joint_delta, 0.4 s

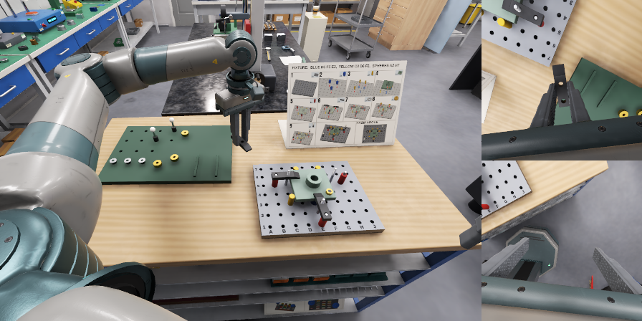R joints 104 55 -83 128 -73 99 -105, 453 -261 224, 0 0 -100, 0 -100 0, 128. L joints 87 54 -80 108 -89 98 120, 577 314 130, 0 0 -100, -92 40 0, 22. Torso joints 709. Base. Head 31 45. Camera 125 42 566, 60 36 -71, 51 -86 0

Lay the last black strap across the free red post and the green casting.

L503432503481500505340478 B500500500
